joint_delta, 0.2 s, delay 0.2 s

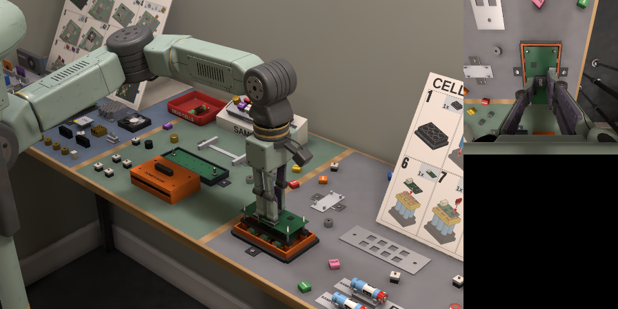R joints 16 99 84 97 80 95 -4, 447 -473 76, 0 0 -100, -94 33 0, 21. Torso joints 563. Base. Camera -648 -953 856, 78 40 -49, 43 -90 -5

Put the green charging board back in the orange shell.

R499491510505509490498488
